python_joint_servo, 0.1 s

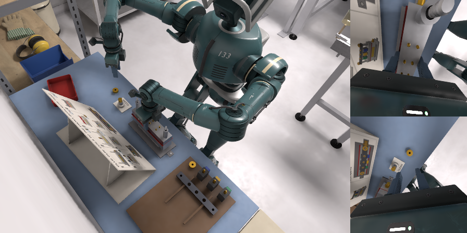R joints 105 65 -93 118 -80 96 -80, 390 -272 158, 1 0 -100, -72 -69 -1, 36. L joints 105 13 -106 97 -76 77 -10, 419 -2 95, 0 1 -100, -100 -1 0, 46. Torso joints 368. Base. Camera 759 438 984, -41 -38 -83, -74 67 6
right.servo_j([1.827, 1.130, -1.619, 2.061, -1.394, 1.673, -1.401])
right.gripper.move(0.036)
left.servo_j([1.838, 0.233, -1.847, 1.685, -1.332, 1.341, -0.176])
left.gripper.move(0.046)
torso.move(0.368)
base.move(0.000, 0.000, 0.000)

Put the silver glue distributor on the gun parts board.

right.servo_j([1.828, 1.132, -1.618, 2.064, -1.394, 1.674, -1.399])
left.servo_j([1.861, 0.239, -1.827, 1.687, -1.310, 1.366, -0.180])
left.gripper.move(0.035)
